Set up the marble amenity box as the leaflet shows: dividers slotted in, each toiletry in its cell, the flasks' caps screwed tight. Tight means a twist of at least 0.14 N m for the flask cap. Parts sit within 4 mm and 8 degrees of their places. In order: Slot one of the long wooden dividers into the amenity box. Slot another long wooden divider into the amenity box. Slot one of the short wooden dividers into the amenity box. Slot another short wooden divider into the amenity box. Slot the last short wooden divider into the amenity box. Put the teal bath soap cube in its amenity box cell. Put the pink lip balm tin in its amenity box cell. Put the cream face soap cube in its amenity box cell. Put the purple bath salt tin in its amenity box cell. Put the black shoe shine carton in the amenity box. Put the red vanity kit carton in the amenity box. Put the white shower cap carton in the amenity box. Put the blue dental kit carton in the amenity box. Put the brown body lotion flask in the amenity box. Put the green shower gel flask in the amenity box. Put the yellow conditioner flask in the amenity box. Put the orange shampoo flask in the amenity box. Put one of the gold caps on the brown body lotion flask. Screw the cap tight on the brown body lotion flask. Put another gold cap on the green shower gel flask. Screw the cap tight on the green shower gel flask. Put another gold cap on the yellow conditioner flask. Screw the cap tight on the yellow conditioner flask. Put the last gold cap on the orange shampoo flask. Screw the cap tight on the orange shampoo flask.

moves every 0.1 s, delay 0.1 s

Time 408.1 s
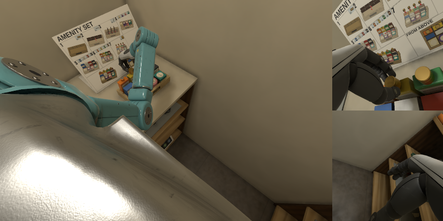C558 R579679204500600500593500537096t515488623i521606624m504606625e514585157 L457619388496600503590505456018t516470624i524437625m507437625e472597305 E540558

L498502500500555500500e421516480
L499502499500557500500
L500502499499557499500e428497488
L500501499499557499500
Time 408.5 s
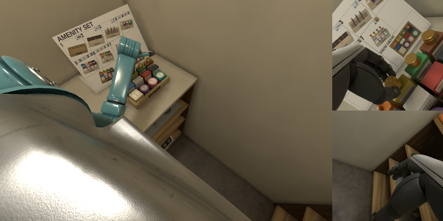C558 R579679204500600500593500537096t515488623i521606624m504606625e514585157 L457619388498600505534505406018t517470624i524437625m506437625e442601298 E540558

L499502499500557499500
L499502499500556499500
L499502500500556499500
L499502500500556499500e469470526
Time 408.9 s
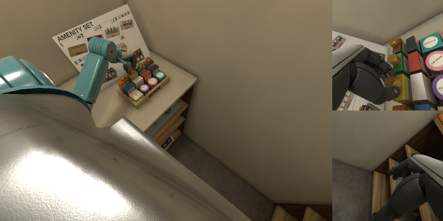C558 R579679204500600500593500537096t515488623i521606624m504606625e514585157 L456619387502600504456504410018t516470624i524437625m506437625e420591301 E540558

L499502501500556499500
L499502501499557499500
L499501501499557500500e508470547
R500500501 L500502501500556500500
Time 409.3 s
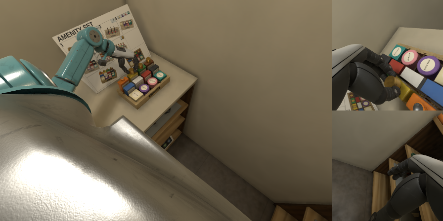C558 R579679204500600500593500537096t515488623i521606624m504606625e514585158 L456619388504600501405504469018t516470624i524437625m506437625e416579317 E540558

L500502501500555499500
L499502501500552499500
L499501500500535500500
L500500500500515501500
